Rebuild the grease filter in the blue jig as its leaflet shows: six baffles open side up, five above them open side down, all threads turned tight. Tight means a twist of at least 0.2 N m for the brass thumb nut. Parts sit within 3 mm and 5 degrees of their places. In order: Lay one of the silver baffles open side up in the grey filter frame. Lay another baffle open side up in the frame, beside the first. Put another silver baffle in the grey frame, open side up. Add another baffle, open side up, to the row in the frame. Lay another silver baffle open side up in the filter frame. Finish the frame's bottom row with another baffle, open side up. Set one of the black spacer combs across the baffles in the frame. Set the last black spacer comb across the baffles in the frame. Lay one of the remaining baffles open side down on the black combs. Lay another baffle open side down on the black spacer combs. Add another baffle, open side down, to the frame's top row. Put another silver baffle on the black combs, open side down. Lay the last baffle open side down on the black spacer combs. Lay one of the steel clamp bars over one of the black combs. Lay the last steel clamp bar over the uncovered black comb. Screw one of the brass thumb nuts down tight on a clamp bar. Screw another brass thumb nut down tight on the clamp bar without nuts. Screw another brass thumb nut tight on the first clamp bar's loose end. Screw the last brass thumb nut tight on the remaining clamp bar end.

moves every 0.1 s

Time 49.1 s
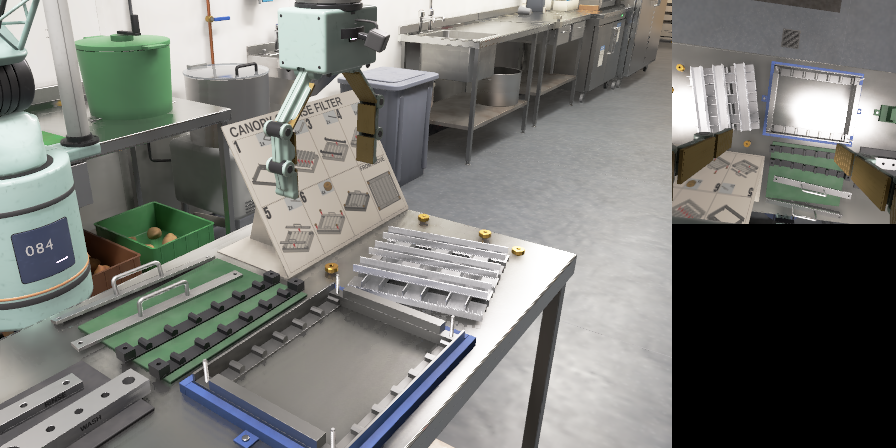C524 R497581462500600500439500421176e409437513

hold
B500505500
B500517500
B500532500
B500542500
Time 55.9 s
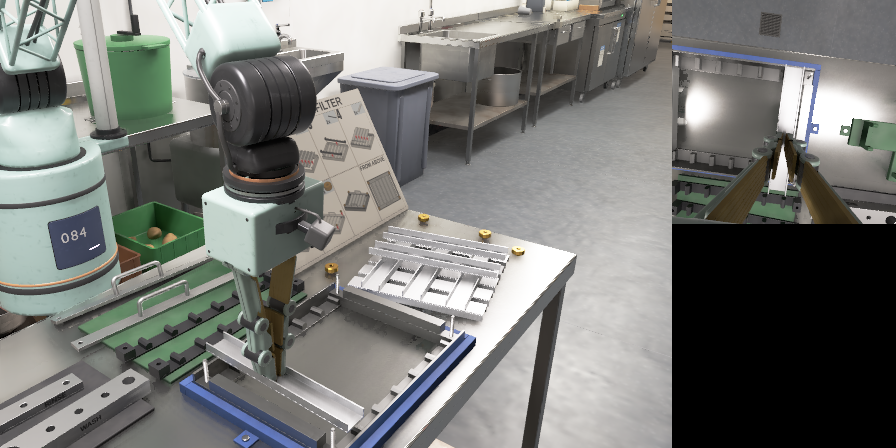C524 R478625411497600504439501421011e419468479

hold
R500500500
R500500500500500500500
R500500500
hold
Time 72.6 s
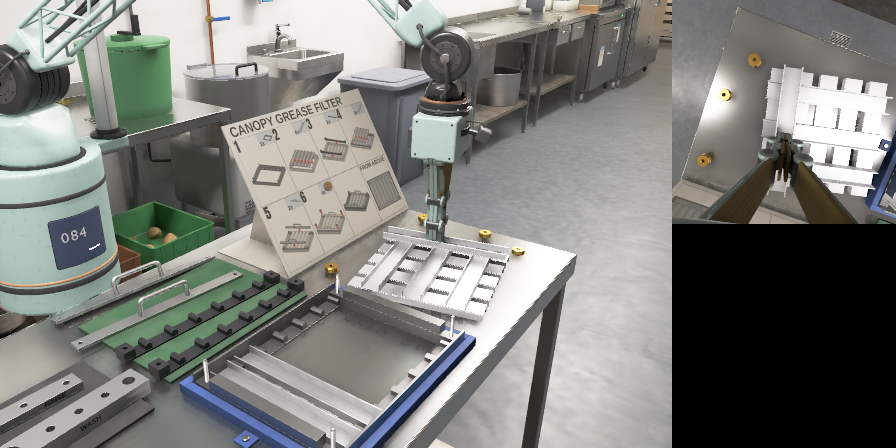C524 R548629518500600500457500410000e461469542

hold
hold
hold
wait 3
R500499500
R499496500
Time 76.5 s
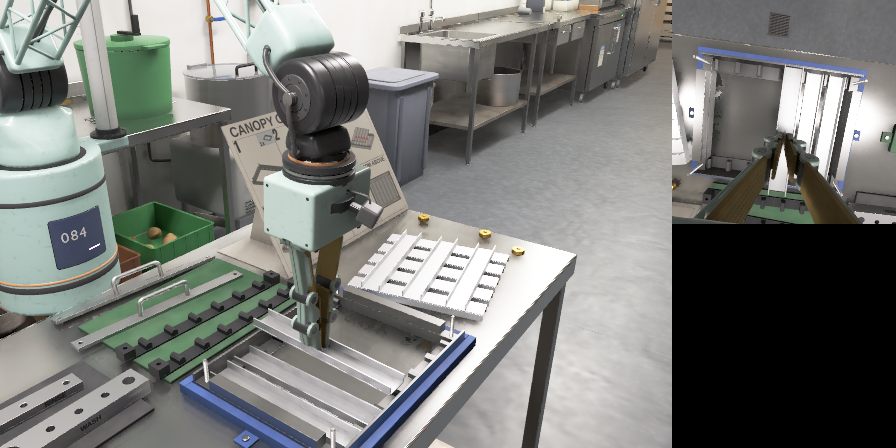C524 R492627429496600503439500421011e429467489

R502509499
R501507499
R501507499
R500509500499500498500
R499511500498500497500
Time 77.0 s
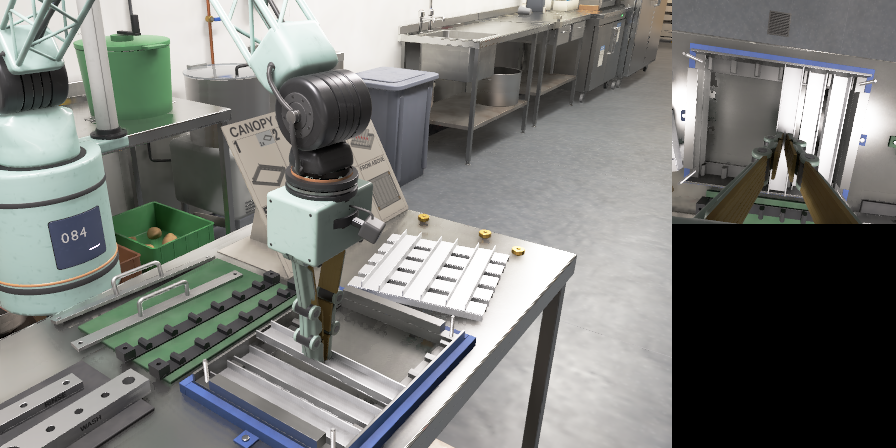C524 R492632428497600502439500421011e430470488

R498511501498500497500
R500510500498500498500
R500507500
R500503500
hold
hold
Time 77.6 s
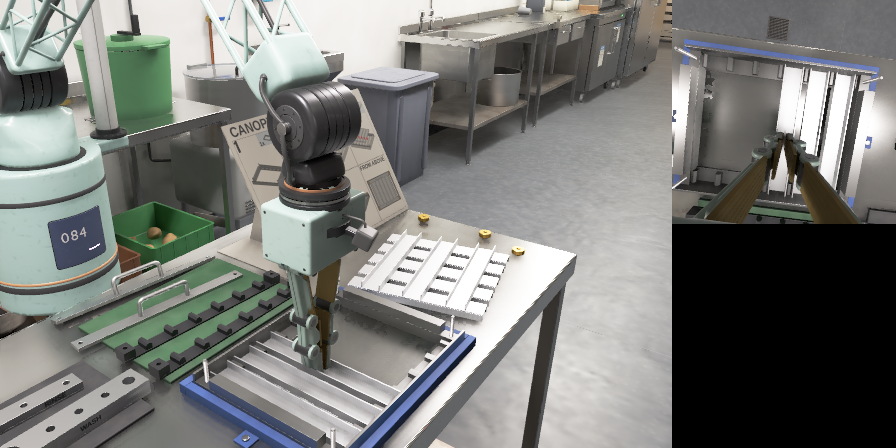C524 R492635428499600500439499421011e430470487

R500501500500500500494
R500501500500500500494
R500500500500500500494
hold
R500500500500500500495
hold
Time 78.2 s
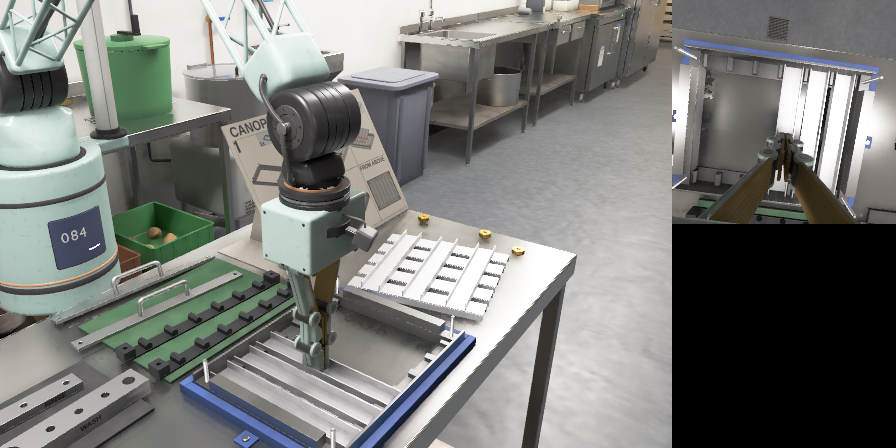C524 R492635428499600500439499421000e430470487

R500493500
R500479501
R502467505500499500500
R506464512500496500500
R509471519501491500500
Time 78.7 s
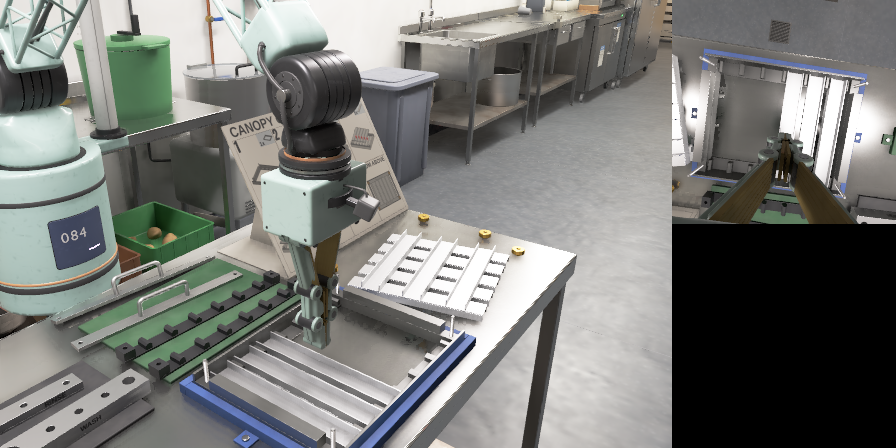C524 R493624431500600500441500419000e427463492

R510482523501486501500
R510493524501482501500
R511499526501481501500
R511499525500481500500
R511500525500481500500
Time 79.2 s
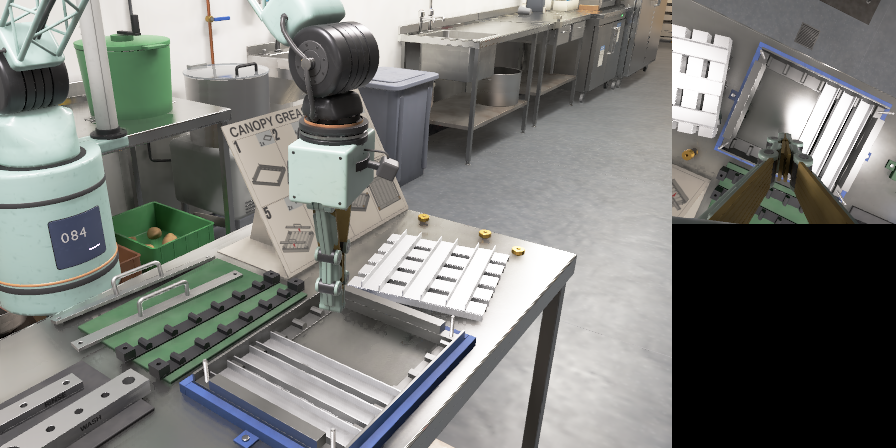C524 R499619443499600500468499405000e429459500

R510500525501481500500
R511500525501481500500
R511500525501481500500
R511500525501481500500
R511500525501481500500
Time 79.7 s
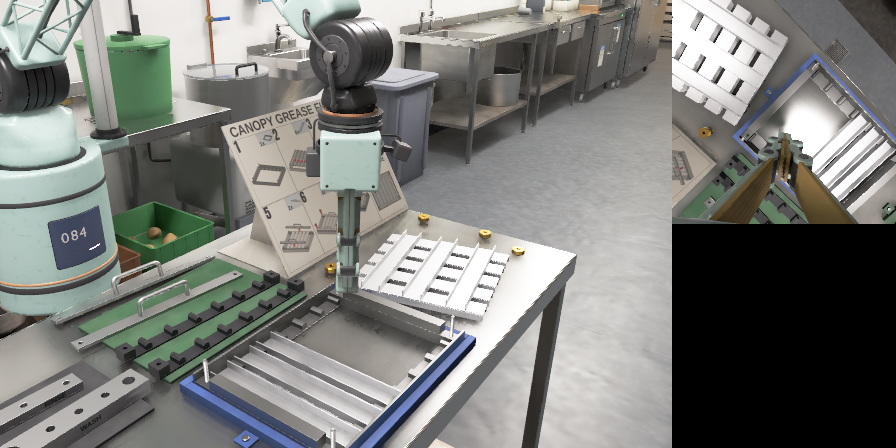C524 R504619456499600499503499400000e433457508

R511500525501481500500
R511500525501481499500
R511500525501481499500
R510500525501481500500
R511500525501481500500
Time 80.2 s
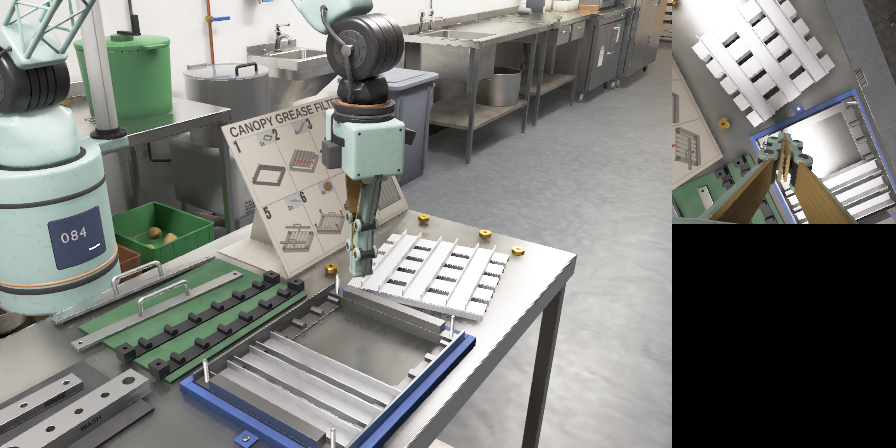C524 R510619469499600500537500407000e436455515

R511500525501481500500
R511499525501482500500
R511500525500482500500
R511500525500481499500
R511500525501481499500
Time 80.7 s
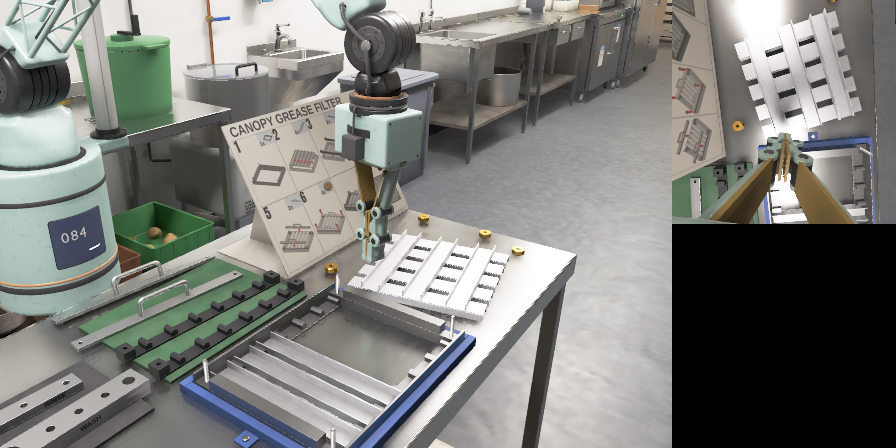C524 R516620482499600499566500425000e440454523

R511499525501481500500
R511501525501481500500
R511500526501481500500
R511503526501483500500
R512507528501487500500
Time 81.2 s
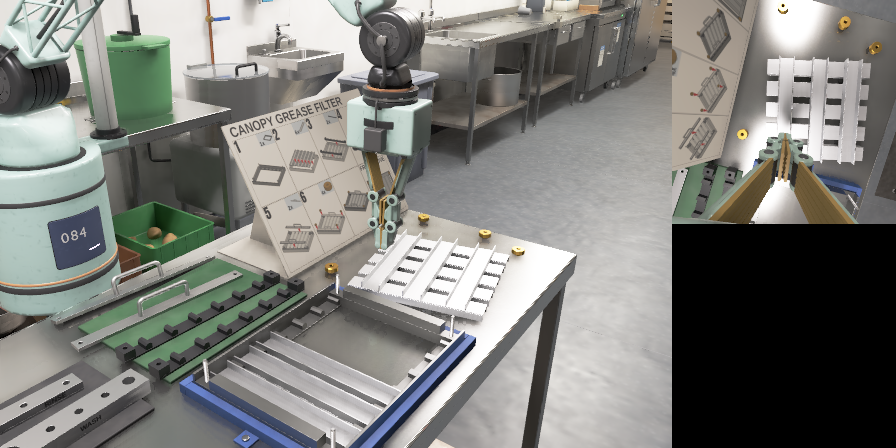C524 R522620496499600500588500452000e443454530

R510510524501493499500
R507511515500497499500
R503510506
R501506502501500500500
hold
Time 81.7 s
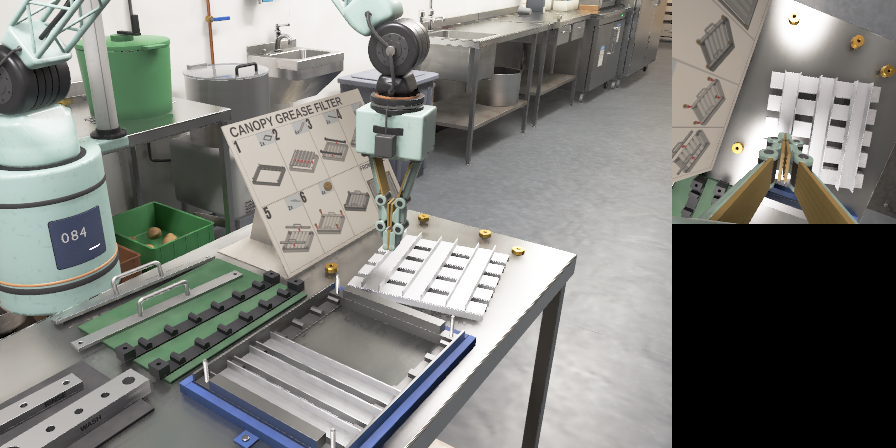C524 R525625503499600500591500458000e447457534

hold
hold
hold
R500508500
R500515500
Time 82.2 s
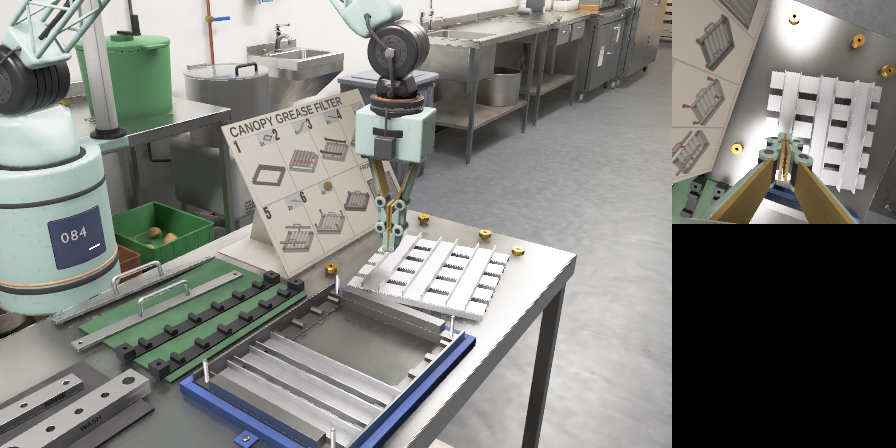C524 R525626503500600500591500458000e447457533

R500519500
R499514500
R499511500
R500509500
hold
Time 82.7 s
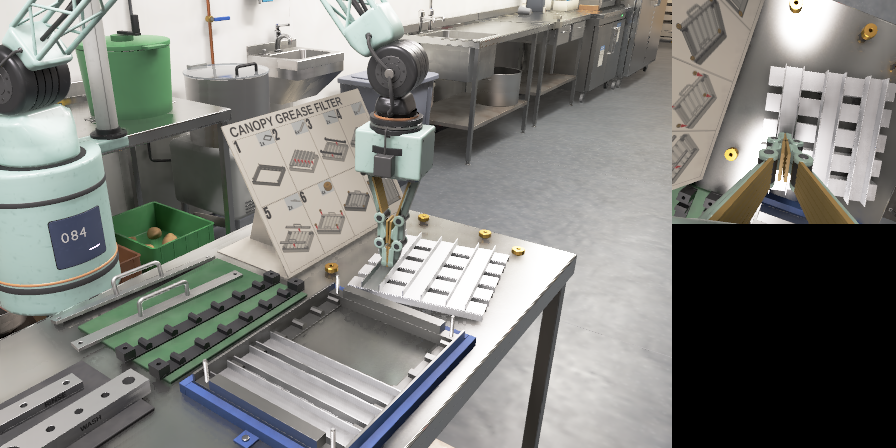C524 R525633503499600500591501458000e451461532

hold
hold
hold
R500500500500500500512
hold
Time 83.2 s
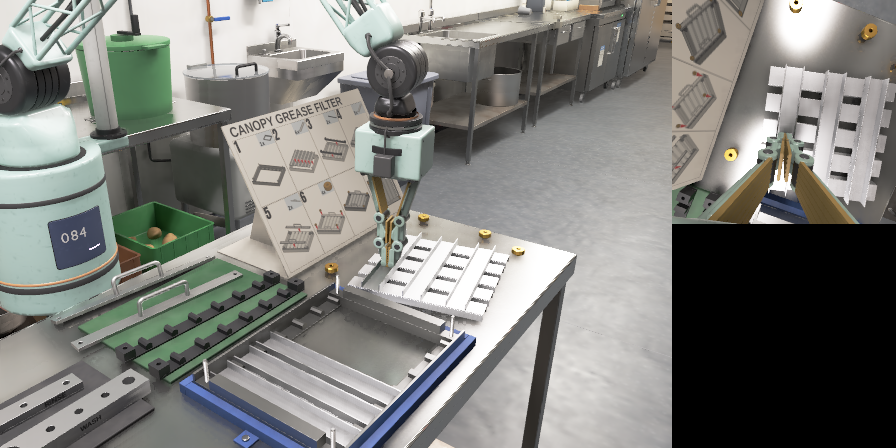C524 R525633503500600500591500458005e451461532

hold
hold
hold
R500498500
R500494500
R499483499
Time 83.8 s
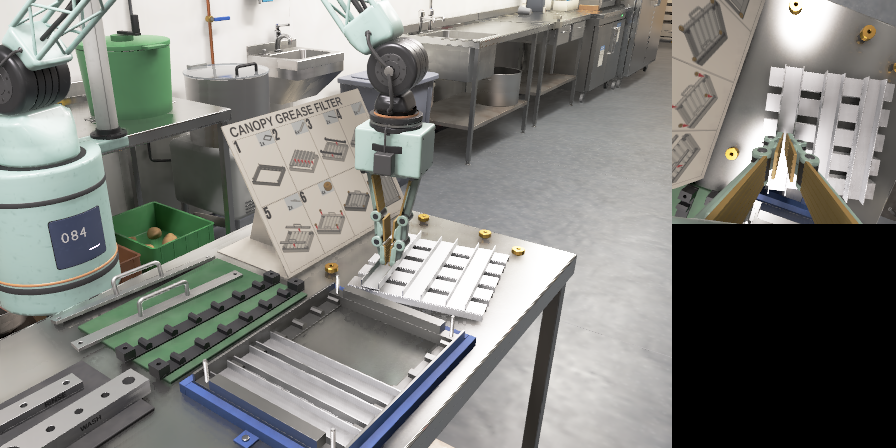C524 R525631503500600500591500458011e450461532

R499473497500501500500
R496469490500505500500
R494473484500509500500
R492483479500514501500
R492491478500517501500
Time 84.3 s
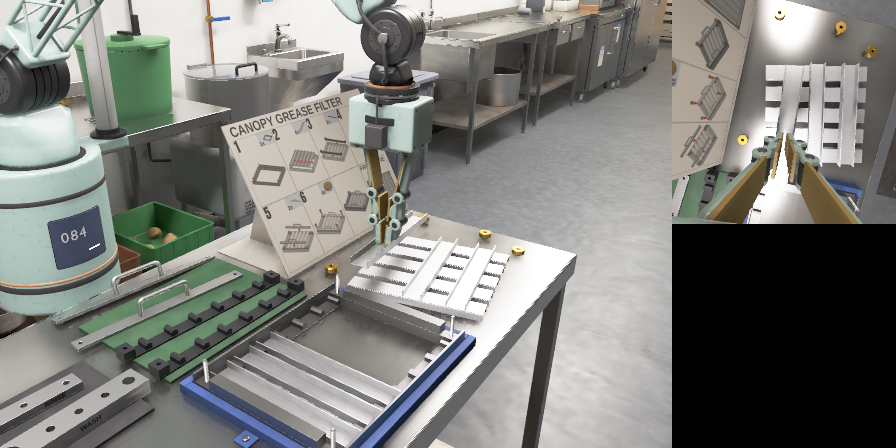C524 R522619496500600500583500444011e443454531

R492497478500518501500
R491498479500519501500
R491500478500519501500
R492500478500519501500
R491500478499519501500
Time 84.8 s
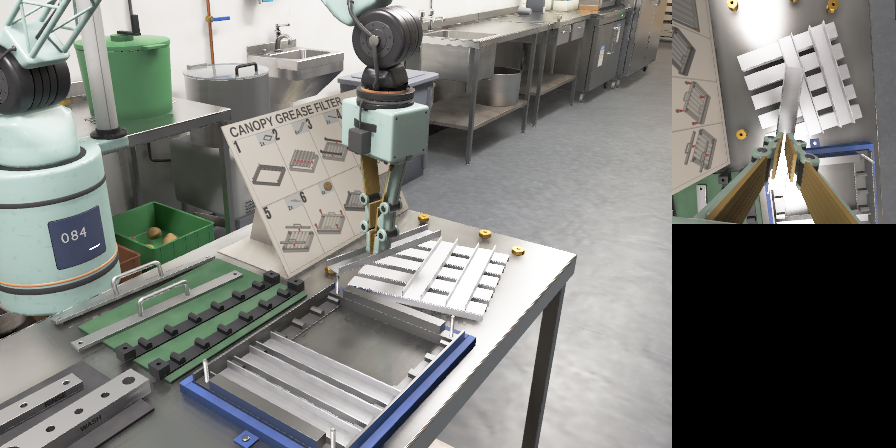C524 R517618484499600501559502419011e441455524

R491500478499519501500
R491500479499518501500
R492500478500518500500
R492500478500518500500
R491500478499519501500
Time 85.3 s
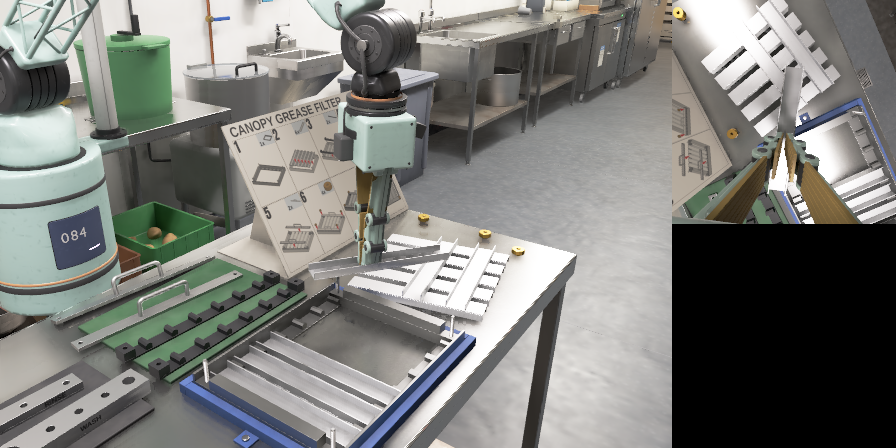C524 R513618473498600501529502404011e438456517

R491500478499519501500
R491500479499519501500
R491500478500519501500
R492500478500518501500
R492499478499518500500
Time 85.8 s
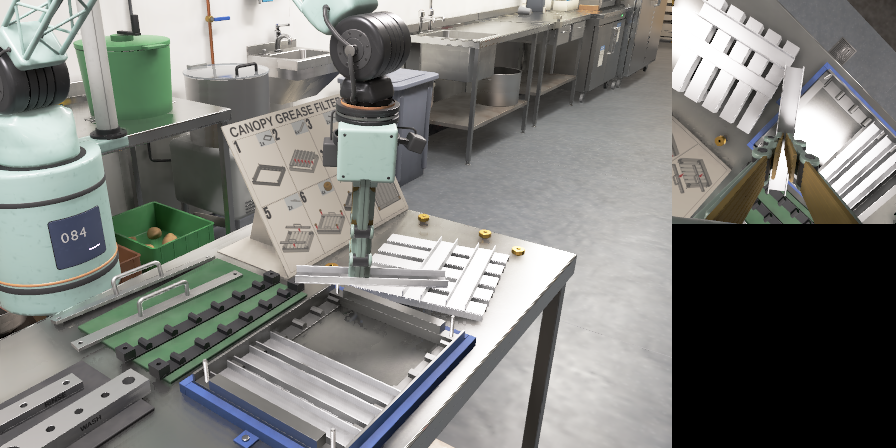C524 R508618461497600502495502400011e436458511

R491500478499519500500
R491499479499519501500
R492500479499519501500
R492500478499518501500
R491500478499518500500
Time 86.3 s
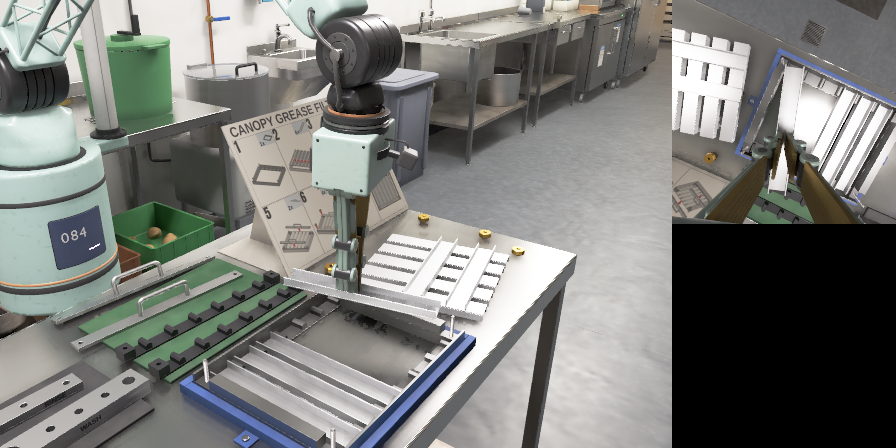C524 R504618450497600502461501408011e433459504

R491502478500519500500
R490504478500518501500
R491509477499513501500
R492515477499508500500
R494517485499504500500
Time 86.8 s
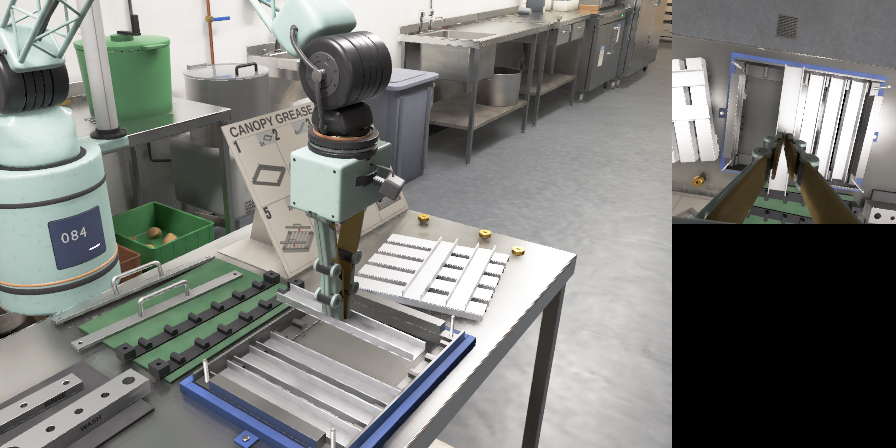C524 R499623439497600504440501420011e432464496

R497514493
R500508499499500500500
hold
hold
hold
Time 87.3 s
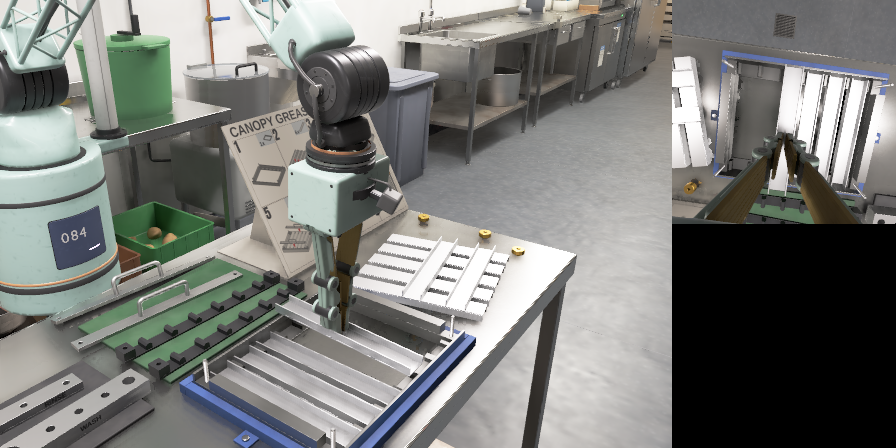C524 R499626438496600503439500421011e432466494

R500503500
R500507500
R501509499
R502508499
R501508499499500499500
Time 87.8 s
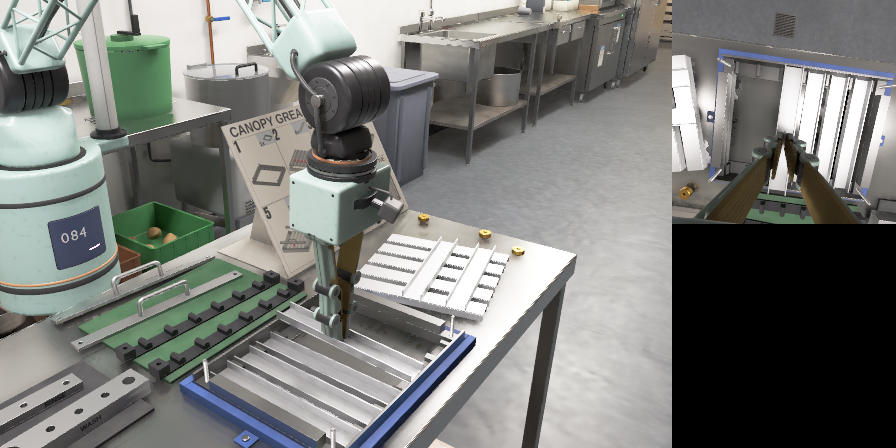C524 R499629438496600503439500420011e433468493

R500509500
R499510501498500498500
R499512501498500497500
R499510501
R499507500499500499500
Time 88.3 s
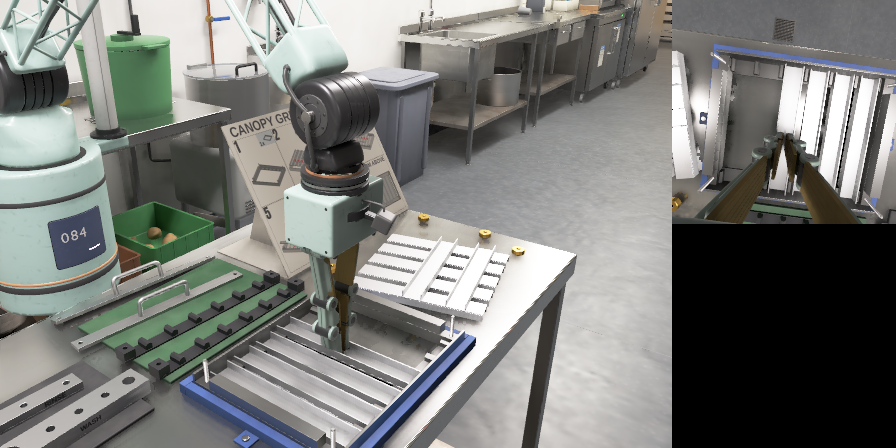C524 R499635438500600501439500420011e434469493

R500504500
hold
hold
R500500500500500500494
R500500500500500500494
R500500500500500500494
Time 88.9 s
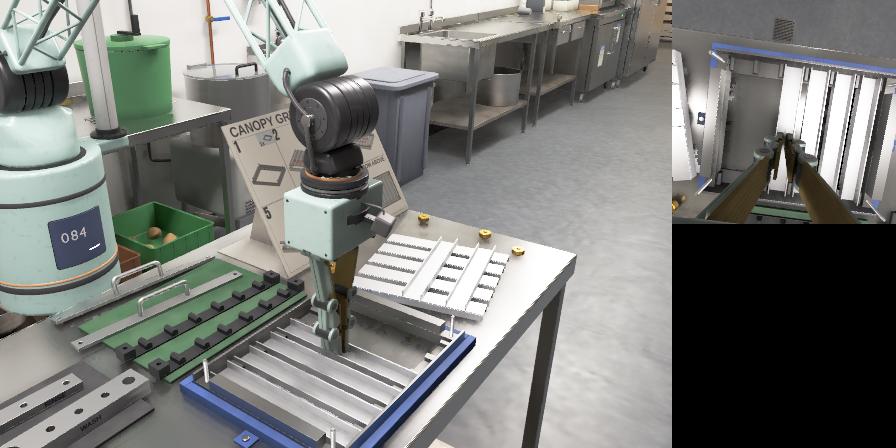C524 R499635438500600500439500420002e434469493

hold
R500499500500500500495
R500490500
R501478500
R503468504500498500500
